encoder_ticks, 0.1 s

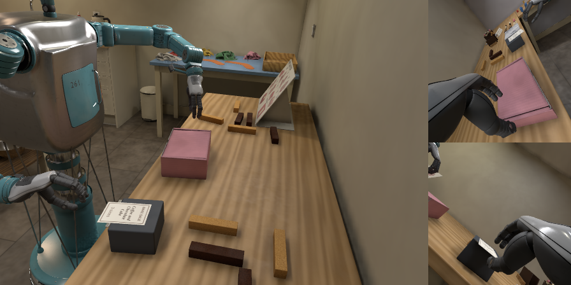R joints 60 98 -126 118 -95 -67 162, 333 -419 100, 76 14 -64, 64 6 77, 31, tips 15 24 124, 21 70 125, 4 70 125. L joints 94 41 -96 95 98 -47 -15, 521 105 159, -1 -1 -100, -42 91 0, 60, tips 15 -10 125, 21 -84 125, 4 -85 125. Torso joints 322. Base. Camera 722 -946 576, -9 88 -46, 99 13 5
2729,3165,611,3391,962,1291,3895,31,15,24,124,21,70,125,4,70,125,3121,2511,960,3125,3159,1514,1874,60,15,-10,125,21,-84,125,4,-85,125,322,0,0,2048

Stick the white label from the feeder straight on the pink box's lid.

2740,3129,630,3367,997,1308,3889,31,15,23,124,21,70,125,4,70,125,3121,2510,960,3124,3159,1514,1874,40,15,-20,125,21,-73,125,4,-73,125,322,0,0,2048
